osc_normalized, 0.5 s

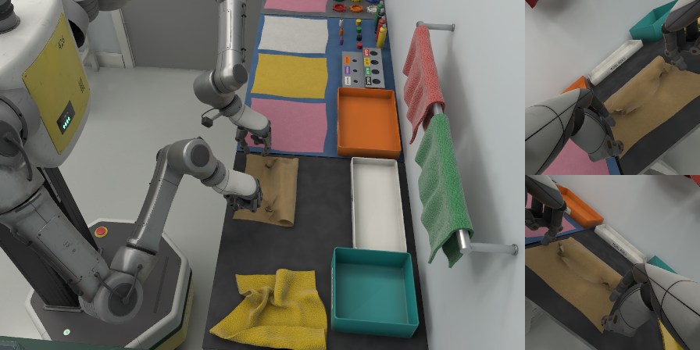R 505 -38 37, 2 0 -100, 100 4 2, 17, tips 15 28 134, 17 74 135, 7 47 81, -11 44 71. L 516 154 36, 2 0 -100, -99 12 -2, 17, tips 15 -28 134, 16 -74 135, 7 -47 80, -10 -43 71. Base. Camera 608 -766 1036, -5 64 -77, 100 7 0

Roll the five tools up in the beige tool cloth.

[-0.031, -0.006, -0.088, 0.003, 0.001, -0.005, 0.68, 0.000, 0.000, 0.000, 0.000, 0.000, 0.000, 0.000, 0.000, 0.000, 0.000, 0.000, 0.000, -0.019, 0.014, -0.088, 0.000, 0.000, 0.000, 0.68, 0.000, 0.000, 0.000, 0.000, 0.000, 0.000, 0.000, 0.000, 0.000, 0.000, 0.000, 0.000, 0.000, 0.000, 0.000]
